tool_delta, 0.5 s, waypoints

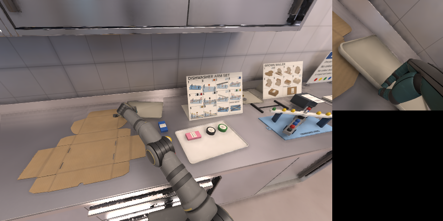R -217 546 647, 2 98 20, 7 -20 98, 0, tips 13 34 103, 14 45 104, 6 37 53. Base. Camera 564, 0 61 80, 100 0 0

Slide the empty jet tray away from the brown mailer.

R448539509500504480500t501508497i502492496m500500501
